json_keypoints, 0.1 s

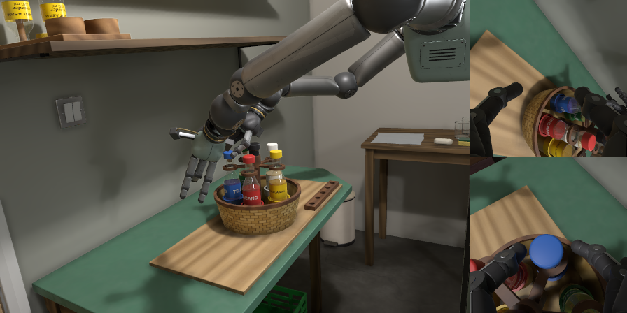R 648 170 260, 44 58 -69, 80 -60 0, 49, tips 0 -34 144, 23 89 139, 0 33 146, -23 89 139. L 613 437 302, 67 -38 -64, 23 -71 66, 58, tips 0 38 145, 23 -101 131, 0 -37 147, -23 -102 129. Camera 106 1218 564, 43 -86 -26, -90 -42 -9
{"right": {"points": [595.8, 100.5, 342.5, 620.5, 190.7, 259.7, 675.8, 148.9, 259.7], "thumb": [0.0, -34.1, 144.1], "index": [23.0, 88.7, 139.1], "middle": [0.0, 33.0, 146.0], "ring": [-23.0, 88.7, 139.1]}, "left": {"points": [532.5, 483.0, 378.9, 621.5, 409.4, 328.1, 604.0, 464.9, 276.6], "thumb": [0.0, 38.5, 144.7], "index": [23.0, -101.0, 130.7], "middle": [0.0, -36.9, 146.9], "ring": [-23.0, -102.4, 129.2]}}

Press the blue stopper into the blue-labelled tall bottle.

{"right": {"points": [595.8, 100.4, 341.9, 618.6, 192.1, 259.0, 677.8, 147.3, 259.1], "thumb": [0.0, -36.9, 145.1], "index": [23.0, 101.0, 130.7], "middle": [0.0, 34.6, 147.0], "ring": [-23.0, 101.0, 130.7]}, "left": {"points": [532.6, 483.2, 378.6, 621.7, 409.4, 328.1, 604.0, 465.3, 276.1], "thumb": [0.0, 39.5, 144.7], "index": [23.0, -103.2, 128.5], "middle": [0.0, -37.6, 146.9], "ring": [-23.0, -101.8, 129.9]}}
